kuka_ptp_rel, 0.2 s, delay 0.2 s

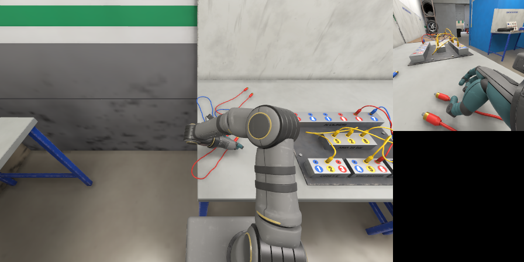R joints 7 48 38 105 103 -92 34, 476 -3 33, 59 -45 -67, -60 -80 0, 18, tips 14 18 90, 14 61 91, 5 36 63. Torso joints 524. Base. Head 0 50. Camera 17 159 652, 64 0 -77, 0 -100 0

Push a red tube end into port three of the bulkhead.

PTP_REL {A1 -0.11, A2 2.30, A3 -1.41, A4 -3.30, A5 -0.72, A6 0.04, A7 -0.52}
GRIP(18.3)
